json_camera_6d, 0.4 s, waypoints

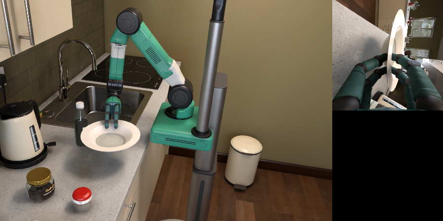R -226 68 1265, 5 77 -64, 9 -64 -76, 0, tips 19 -5 145, 18 9 147, -18 9 148, -18 -6 146. Camera 953, 7 -88 -47
{"arm": {"position": [-0.226, 0.068, 1.265], "rotation": [0.995, 0.016, 0.101, 0.088, -0.640, -0.764], "gripper": 0.000, "thumb": [0.019, -0.005, 0.145], "index": [0.018, 0.009, 0.147], "middle": [-0.018, 0.009, 0.148], "ring": [-0.018, -0.006, 0.146]}}

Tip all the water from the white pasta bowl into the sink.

{"arm": {"position": [-0.187, 0.009, 1.329], "rotation": [0.988, -0.012, 0.157, 0.111, -0.652, -0.750], "gripper": 0.000, "thumb": [0.018, 0.016, 0.133], "index": [0.018, -0.030, 0.117], "middle": [-0.018, -0.034, 0.115], "ring": [-0.018, 0.031, 0.120]}}
